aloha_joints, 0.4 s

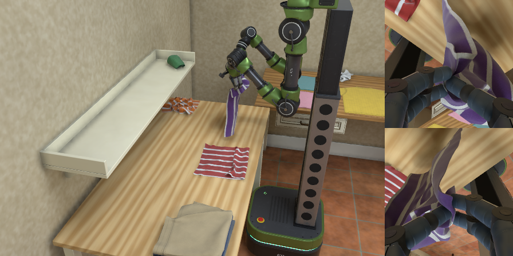R joints -3 -8 142 43 -103 159, 357 -100 348, -13 24 -96, -63 -77 -11, 0, tips 0 -5 141, 12 8 145, -12 8 144. L joints -9 -8 141 39 -100 161, 355 73 343, -13 -24 -96, 62 -77 10, 0, tips 0 5 141, 12 -5 144, -12 -7 144. Torso joints 777. Base. Camera 60 1904 1182, 25 -82 -51, -96 -27 -2
[-0.153, -0.136, 2.468, 0.688, -1.742, 2.817, 0.00, 0.000, 0.005, 0.141, 0.012, -0.005, 0.144, -0.012, -0.007, 0.144, -0.051, -0.133, 2.480, 0.747, -1.798, 2.769, 0.00, 0.000, -0.005, 0.141, 0.012, 0.008, 0.145, -0.012, 0.008, 0.144, 0.777, 0.000, 0.000, 0.000]

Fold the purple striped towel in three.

[-0.161, -0.206, 2.437, 0.640, -1.644, 2.746, 0.00, 0.000, -0.010, 0.133, 0.012, 0.006, 0.139, -0.012, 0.005, 0.138, -0.086, -0.201, 2.453, 0.687, -1.694, 2.711, 0.00, 0.000, 0.010, 0.134, 0.012, -0.006, 0.137, -0.012, -0.006, 0.137, 0.777, 0.000, 0.000, 0.000]
